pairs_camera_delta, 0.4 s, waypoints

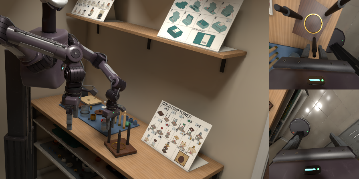R -262 133 1301, -10 94 33, -2 33 -94, 110. L -152 230 1910, -10 94 33, -63 20 -75, 30. Base. Camera 997, 10 -94 -33

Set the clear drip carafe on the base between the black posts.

R: position x=+0 y=+0 z=+0 rotation rx=-0.1 ry=+0.0 rz=-0.1 | L: position x=+5 y=-65 z=-16 rotation rx=+0.0 ry=+0.3 rz=+0.2 grip=+36 | base forward=+0 left=+0 turn_left=+0.0
